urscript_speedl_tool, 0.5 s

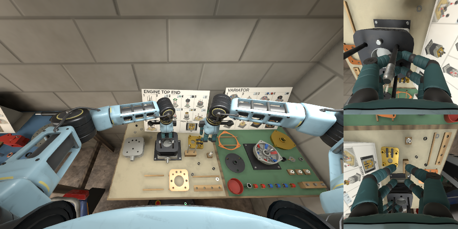R 172 521 274, 0 100 0, 1 0 -100, 17, tips 18 -16 131, 19 17 131, -19 16 131, -19 -16 131. L -26 580 313, 0 100 -3, -3 3 100, 0, tips 19 7 123, 19 -3 122, -19 -5 124, -19 5 123. Base. Head 0 52. Camera 1526, 0 79 62, 100 0 0

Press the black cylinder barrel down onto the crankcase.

speedl(in_tool([0.001, 0.000, 0.000, 0.00, 0.00, 0.00]), a=5) # right
rq_move(216) # right
set_thumb([0.000, 0.000, 0.000]) # right
set_index([0.000, 0.000, 0.000]) # right
set_middle([0.000, 0.000, 0.000]) # right
set_ring([0.000, 0.000, 0.000]) # right
speedl(in_tool([-0.001, 0.000, -0.045, 0.01, 0.01, 0.01]), a=5) # left
rq_move(192) # left
set_thumb([-0.001, 0.056, 0.032]) # left
set_index([0.000, -0.080, 0.055]) # left
set_middle([0.000, -0.084, 0.057]) # left
set_ring([0.000, 0.082, 0.053]) # left
set_base([0.000, 0.000, 0.000])
set_head([0.00, 0.00])
